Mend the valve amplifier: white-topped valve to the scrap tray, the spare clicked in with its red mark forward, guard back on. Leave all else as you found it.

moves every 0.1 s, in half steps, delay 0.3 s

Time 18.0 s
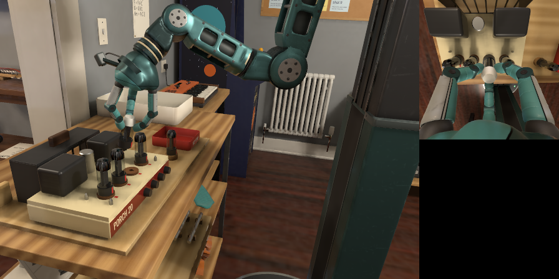C521 R456553412471595507569515571022t500481651i517510652m484509652e547522428

R519484549508502529500t500531481i463477469m536479469
R526492570507504527500t500532479i461476466m538478466
R529500586506506523500t500530481i463478470m536479470
R528510596505506518500t500525486i469481478m530483478
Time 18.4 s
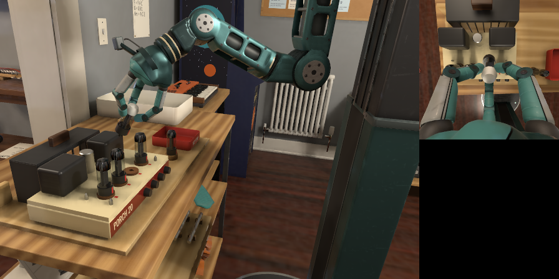C521 R458548418450585514564526572021t500481651i517510652m484509652e561522429

R526518597505508512500t500523488i471482480m528484480
R524526598504510507500i471482480
R522532598503512505500t500525486i469481477m530483477
R522534598503514503500t500523487i471482479m528484479
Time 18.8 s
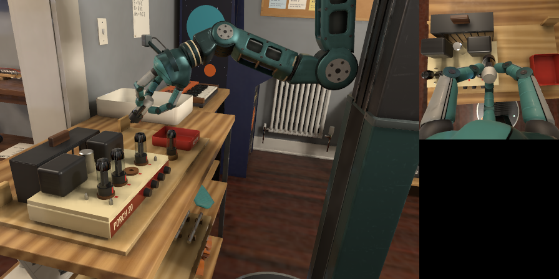C521 R463549438440577519564532570022t500481651i517510652m484509652e573520424

R522534598504514501500t500525486i469481478m530483478
R522536598502512501500t500528483i466479473m533481473
R522536598502512501500t500531481i463477469m536479469
R522538598502514501500t500530481i464477470m536479470
